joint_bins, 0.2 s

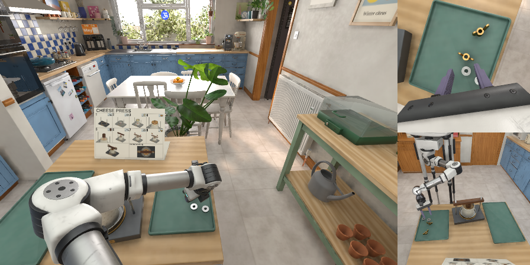R joints -63 96 105 121 119 80 -105, 723 94 82, 33 29 -90, 66 -75 0, 47. Torso joints 677. Base. Camera 259 12 690, 84 11 -53, 13 -99 0

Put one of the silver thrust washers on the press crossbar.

129 124 133 126 133 126 126 110 128 128 128 128
